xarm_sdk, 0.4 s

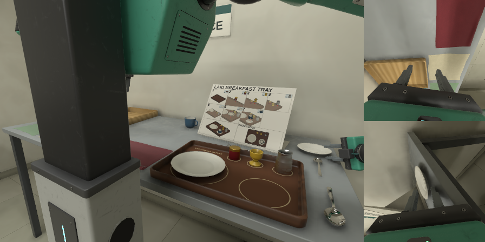R 558 -497 30, 72 59 -38, -28 -24 -93, 34. L 370 433 243, 6 25 -97, -96 26 0, 62. Base. Camera -328 -342 335, 84 49 -25, 50 -86 0
right.set_servo_cartesian([558.4, -496.7, 30.4, -112.1, -0.4, -50.4])
right.set_gripper_position(259)
left.set_servo_cartesian([369.9, 432.9, 242.9, 179.8, 14.7, -105.3])
left.set_gripper_position(482)
base.move(0.0, 0.0, 0.0)

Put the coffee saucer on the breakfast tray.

right.set_servo_cartesian([569.0, -488.3, 29.7, -112.0, -0.5, -50.5])
left.set_servo_cartesian([370.3, 432.8, 242.8, 179.8, 14.7, -105.3])
